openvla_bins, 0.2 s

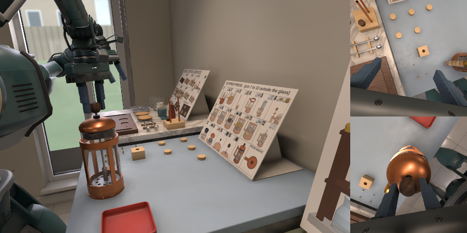R -225 -26 624, 7 97 24, -51 24 -83, 39. L -234 -157 925, 46 88 12, -22 25 -94, 98. Base. Camera 367, -6 -97 -24

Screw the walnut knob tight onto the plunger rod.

128 127 127 122 41 106 90 128 128 128 128 128 128 227 128 128 128
